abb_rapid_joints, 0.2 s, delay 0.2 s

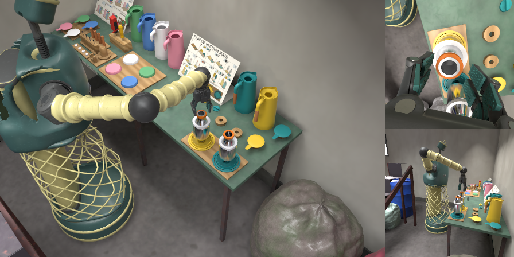R joints 119 36 52 102 -70 -67 -41, 759 -162 269, 0 0 -100, 100 8 0, 66. Torso joints 698. Base. Camera 471 -1505 1665, 12 65 -75, 98 -19 -1
MoveAbsJ [119.1,35.6,51.5,101.6,-69.8,-66.5,-40.8], vmax, fine, tool0;
g_MoveTo 65.9;
Set_torso [698.1];
Set_base [0.0,0.0,0.0];

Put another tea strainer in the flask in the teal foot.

MoveAbsJ [120.3,32.1,53.1,104.1,-68.4,-66.3,-35.5], vmax, fine, tool0;
Set_torso [695.8];
